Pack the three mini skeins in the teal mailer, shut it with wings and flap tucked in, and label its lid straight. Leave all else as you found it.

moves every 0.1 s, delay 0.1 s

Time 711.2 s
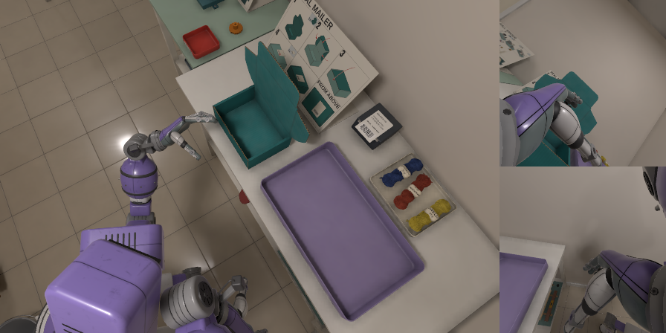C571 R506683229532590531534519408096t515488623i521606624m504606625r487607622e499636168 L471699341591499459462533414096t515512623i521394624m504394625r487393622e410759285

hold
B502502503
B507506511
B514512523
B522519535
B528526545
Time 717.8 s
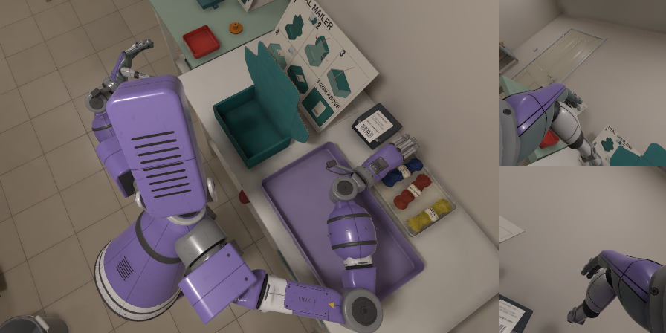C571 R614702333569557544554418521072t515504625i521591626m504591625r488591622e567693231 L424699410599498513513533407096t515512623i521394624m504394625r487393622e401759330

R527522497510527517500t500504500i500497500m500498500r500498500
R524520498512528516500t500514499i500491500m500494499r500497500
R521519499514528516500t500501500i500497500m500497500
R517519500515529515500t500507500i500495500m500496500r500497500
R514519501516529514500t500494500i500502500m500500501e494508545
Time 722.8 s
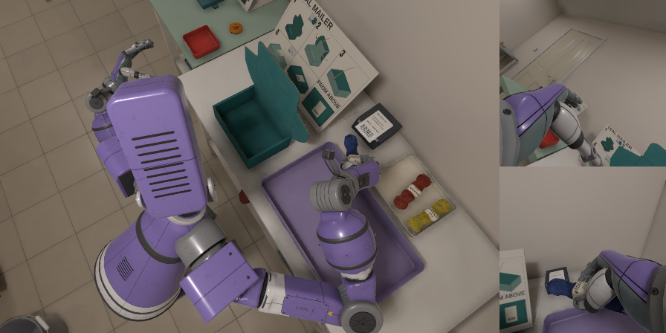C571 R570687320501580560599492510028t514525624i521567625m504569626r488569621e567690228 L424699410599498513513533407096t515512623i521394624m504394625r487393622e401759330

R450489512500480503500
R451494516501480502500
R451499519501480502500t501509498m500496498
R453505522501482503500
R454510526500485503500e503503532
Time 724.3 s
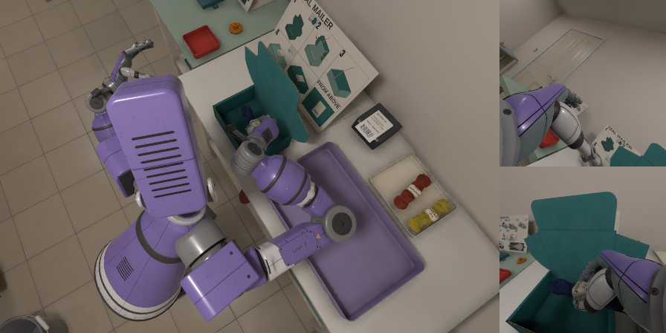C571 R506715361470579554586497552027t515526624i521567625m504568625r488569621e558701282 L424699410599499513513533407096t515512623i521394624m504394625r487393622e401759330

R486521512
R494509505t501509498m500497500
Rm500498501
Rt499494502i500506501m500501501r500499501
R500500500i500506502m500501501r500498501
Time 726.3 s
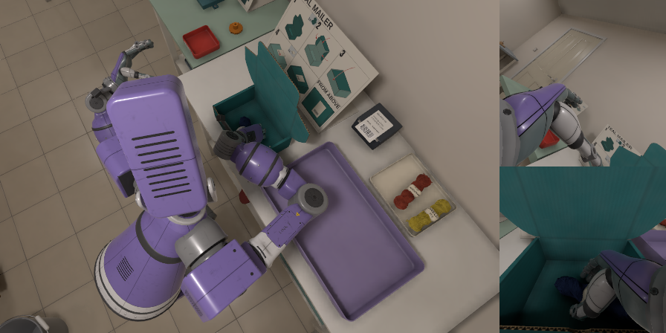C571 R502744369479586546596509528058t515510624i521583626m504583625r488583622e546711295 L424699410599498513513533407096t515512623i521394624m504394625r487393622e401759330

Rt500504500i500498500m500497500r500497500
Rt500509500i500492500m500491500r500492500
Rt500512500i500488500m500488500r500488500
Rt500511500i500488500m500488500r500488499
Rt500506500i500494500m500498500r500494499
Rt500503499i500498499r500499500
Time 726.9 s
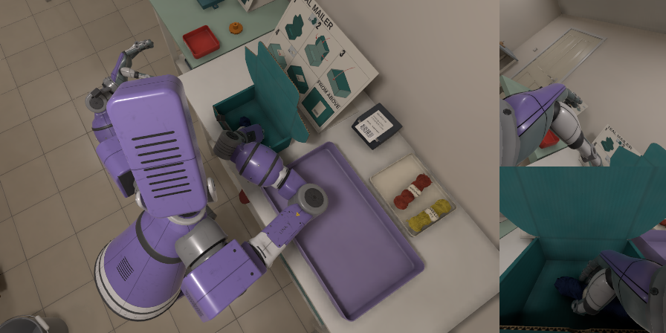C571 R502744369479586546596509528039t515518625i521572626m504572626r487571622e546711295 L424699410599498513513533407096t515512623i521394624m504394625r487393622e401759330

Rt501509498i500497499m500499499
Rt501513497i500494498m500497498r500499500
Rr500498499
Rt500512498i500491499m500494499r500497499
Ri500491499
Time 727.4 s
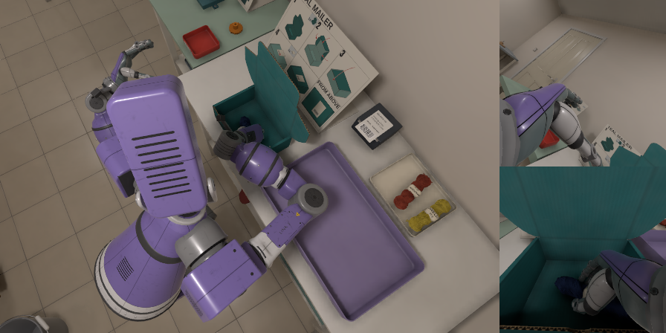C571 R501744369479586546596509528035t516522624i521572625m504572625r487570622e546711295 L424699410599498513513533407096t515512623i521394624m504394625r487393622e401759330

hold
hold
hold
R498497501500495500500t500512498i500492498m500495499
R495495502500490500500e506493497
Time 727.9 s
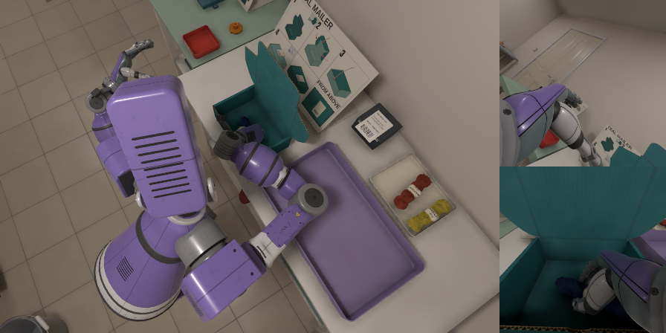C571 R501744369479586546596509528032t515523624i521570626m504570625r487569621e546711295 L424699410599498513513533407096t515512623i521394624m504394625r487393622e401759330

R492496502500487500500e507492496
R491499502500486500500
R493501502500488500500
R497503501500493500500t500509498i499494499
R499503501t500503500i500498500m500499500
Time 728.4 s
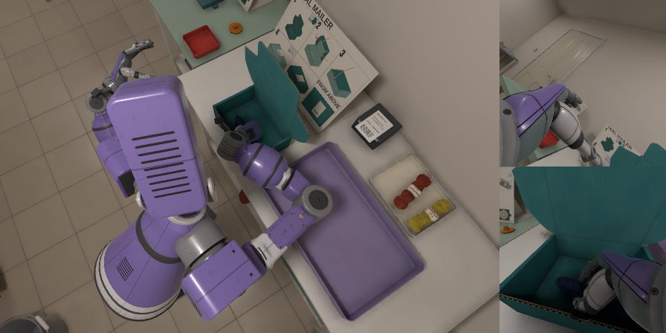C571 R497743370469586540587509548030t515524624i521569625m504569625r487568621e549709292 L424699410599498513513533407096t515512623i521394624m504394625r487393622e401760330

R500503500t500499500i500501500m500501500r500501500
Rt500498500i500502500m500502500r500502500
Rt500498500i500502500m500502500r500503500
Rt500497500i500503500m500503500r500503500
Rt500494500i500506500m500507500r500507500
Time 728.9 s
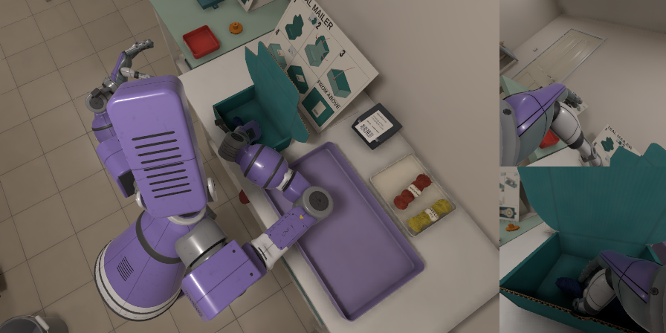C571 R497744370469586540587509549035t514522624i521571625m504571626r487571621e549709292 L424699410599498513513533407096t515512623i521394624m504394625r487393622e401760330

Rt500494500i500506500r500507500
hold
Rt501498500i500502500
R502489498
R504474494
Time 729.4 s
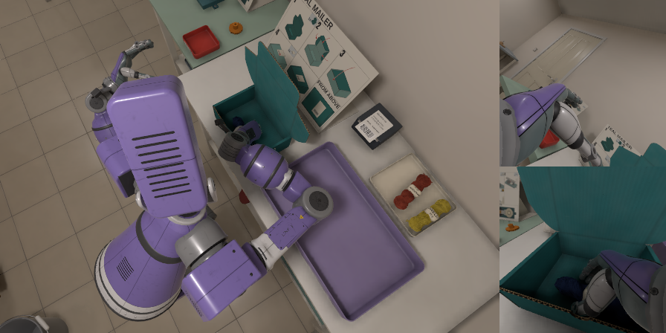C571 R497744370469586540587509549047t515516624i521578625m504578626r487578621e549709292 L424699410599498513513533407096t515512623i521394624m504394625r487393622e401760330

R510463486e513479492
R517459477e519475483
R525461470500503499500e521478476
R530467466500507498500m500501500r500501500e519481474
R533473464500511497500e519474472
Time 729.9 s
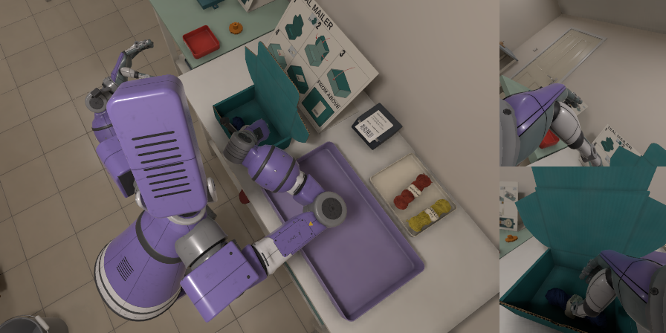C571 R506725359471586541588507546048t515516624i521578625m504578626r487578621e558698283 L424699410599498513513533407096t515512623i521394624m504394625r487393622e401759330

R537478463500514497500t500499500i500501500e520467466
R540482464501515497500e517461461
R543486464501515496500r500501500e515467456
R545489465500515496500t500499500i500501500m500501500e512482456
R546492467500515496500e508494459
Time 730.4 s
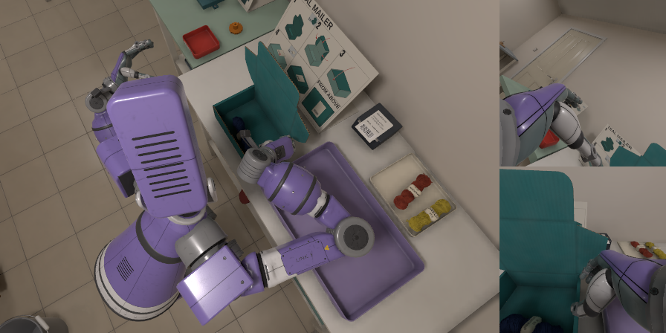C571 R528714341488587549597501523049t515515624i521579625m504579626r487579621e567682262 L424699410599498513513533407096t515512623i521394624m504394625r487393622e401759330

R547495470500515496500e506500460
R548496472501515496500t500499500i500501500r500501500e504499458
R548498474501514496500
R550500475500515496500
R551502477500515496500t500499500i500501500m500501500r500501500
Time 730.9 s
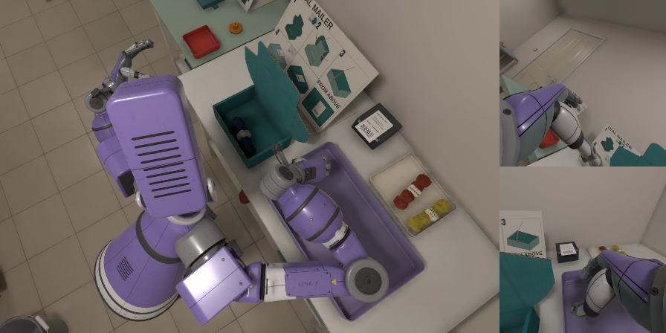C571 R554712326507586551600494496051t515514624i521580625m504580626r487580621e569683240 L424699410599498513513533407096t515512623i521394624m504394625r487393622e401759330

R551503480501515496500
R553505482501515496500e497504476
R552506484501515496500t500499500e497504484
R553507487501515496500i500501500m501501500r500501500e498504490
R554509489501515496500e499506495
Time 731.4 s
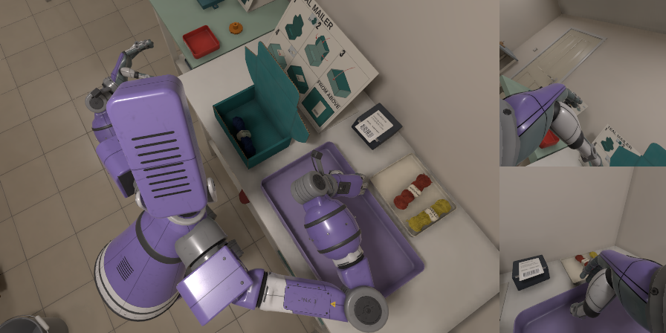C571 R583714316526584547594488469053t515513624i521581625m504581626r487581621e567686229 L424699410599498513513533407096t515512623i521394624m504394625r487393622e401759330

R554509491501515496500t500499500m500501500e500506501
R554511493501515496500e501506506
R554512496501515495500t500499500i500501500m500501500r500501500e502506511
R554514498501515495500e503508517
R553515502502514495500t500499500m500501500e504507525
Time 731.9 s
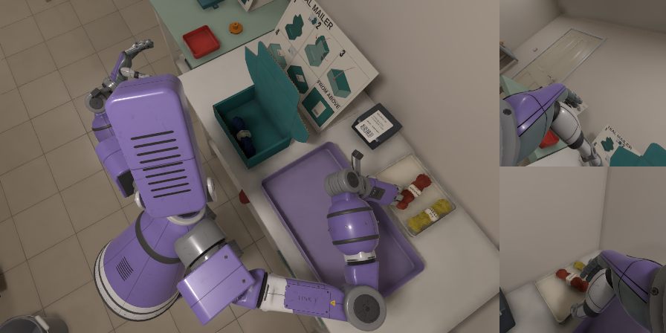C571 R613720311544581539581483445055t515512624i521582625m504582626r487582621e568689233 L424699410599498513513533407096t515512623i521394624m504394625r487393622e402759330

R553518504502515496500
R545518506501513496500
R534520506501511496500
R520514505501507497500
hold
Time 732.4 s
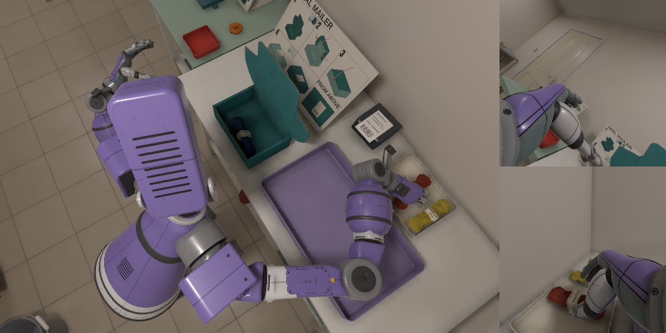C571 R637729313556578528565479427057t515511624i521582625m504583626r487583621e569694247 L424699410599499513513533407096t515512623i521394624m504394625r487393622e401760331

R501501502
hold
hold
R502505501
R505513501500501500500
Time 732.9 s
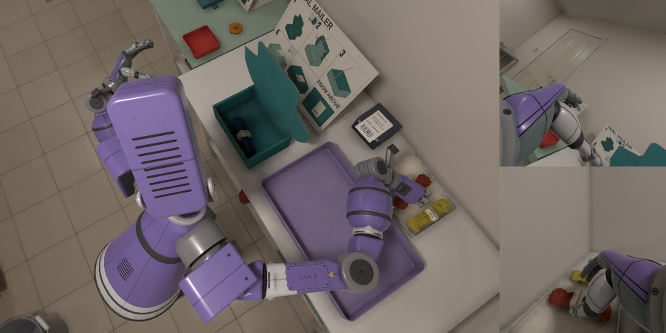C571 R638730313557577528564479426057t515511624i521582625m504583626r487583621e569695248 L424699410599498513513533407096t515512623i521394624m504394625r487393622e401760331

R507518501
R508518501500501500500
R508518501500501500500
R507518501500501500500e499505510
R507517501500501500500
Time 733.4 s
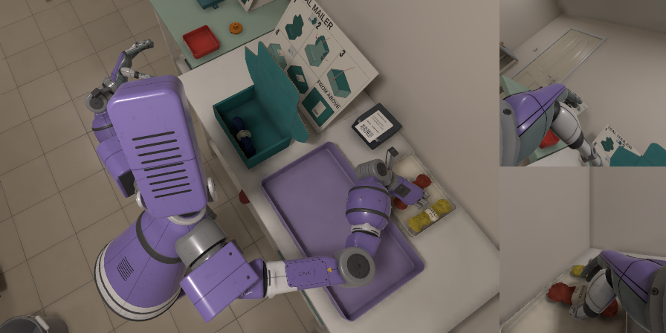C571 R642739314558577527563479425057t515511624i521582625m504583626r487583621e568699252 L424699410599498513513533407096t515512623i521394624m504394625r487393622e401760330

R506515501t500502500i500499500m500498500r500499501
R504511499t500507500i500493500m500493500r500493501
Rt500512500i500488500m500488500r500488500
R501500498t500512500i500488500m500487500r500488500
R502500498t500510500i500495500m500494500r500494500
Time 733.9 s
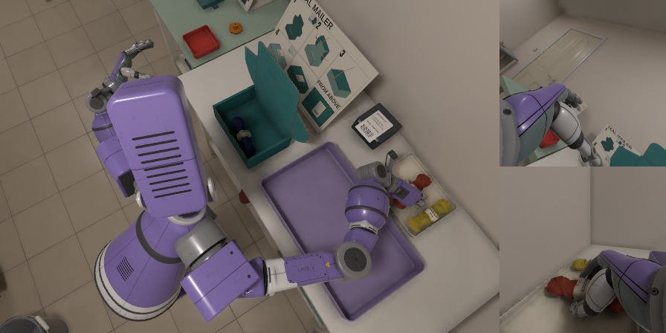C571 R644745314558577527563479425040t515519624i521574626m504574626r487574622e567701254 L424699410599498513513533407096t515512623i521394624m504394625r487393622e401759330

Rt500502500i499499500m500500499r500496500
Rt501507498i499498499m500500498r500499499
R500500499t501511497i500495498m500498498r500498499
hold
R500499500t500511498i500492499m500495499r501499500
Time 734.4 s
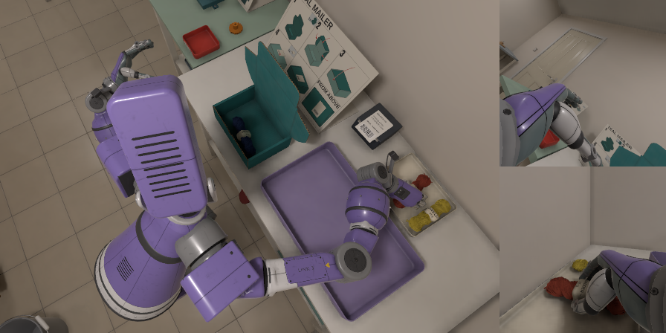C571 R644745313558577527563479425037t516521624i521572625m504573625r487570621e567701253 L424699410599498513513533407096t515512623i521394624m504394625r487393622e401759330

R498490500500497500500
R494478500500493501500t499510499m500496500
R486465497501488502500i500494499r500499500
R476459495501484502500e502478457
R467457493500482502500t500511498i500493499m500495499e499477454
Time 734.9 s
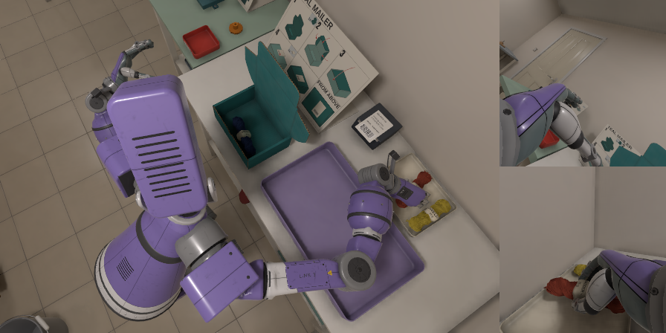C571 R640734313553578534572481433034t515522624i521571625m504571625r488570622e569695241 L424699410599498513513533407096t515512623i521394624m504394625r487393622e401759330

R461461493500482503500e496481457
R457464493501481503500e493484458
R454467493500481503500
R453470494500481503500
R451473496500481503500
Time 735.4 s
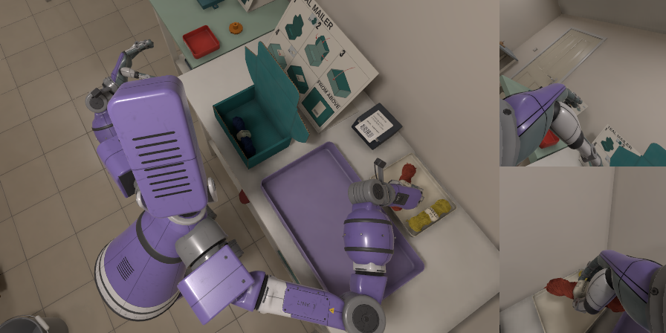C571 R617715309536579549590484460031t514523624i521569625m504569625r488569622e565687219 L424699410599498513513533407096t515512623i521394624m504394625r487393622e401760331

R450476498501481503500t501511498i499493499r500499500
R450478500501481503500
R449480502500481504500e491490481
R447481504500480504500
R447484507500481503500
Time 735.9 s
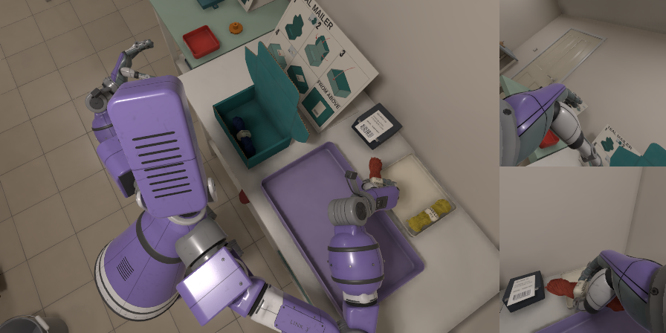C571 R590702309513580558599489493030t515524624i521569626m504569625r488569622e560683208 L424699410599498513513533407096t515512623i521394624m504394625r487393622e401759330

R447487510500481503500
R448489514500481503500
R448491518501481503500
R448494522501481503500t501511498i500492498m500495500r500499500e506491514
R449497525500481503500
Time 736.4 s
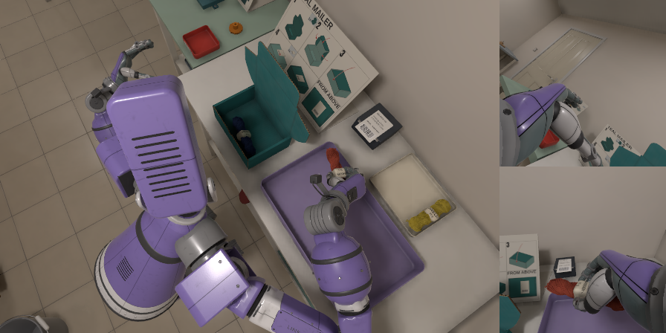C571 R561696316490580559596493527029t515525624i521568626m504569625r488568622e561680210 L424699410599498513513533407096t515512623i521394624m504394625r487393622e401760330

R452500528500482503500
R455503531501483503500
R457507535500488502500
R459510537500495501500e512492559
R460514541e510494566
